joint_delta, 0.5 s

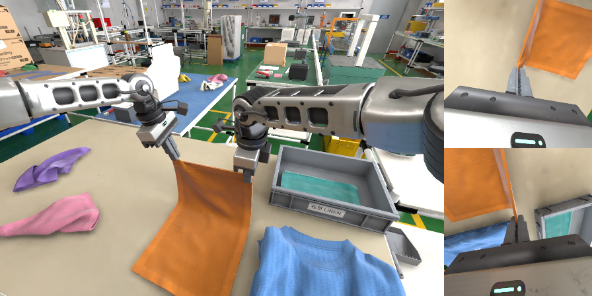R joints 103 -15 -120 52 -65 69 -30, 518 102 178, 15 0 -99, 99 1 15, 3. L joints 100 59 -107 83 -73 69 -68, 521 322 190, 14 -25 -96, -99 -4 -14, 2. Torso joints 448. Base. Head 20 34. Camera 123 30 539, 77 28 -57, 34 -94 0

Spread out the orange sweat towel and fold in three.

R498502497503497495502498 L394509650500429549514498 T503 B500500500
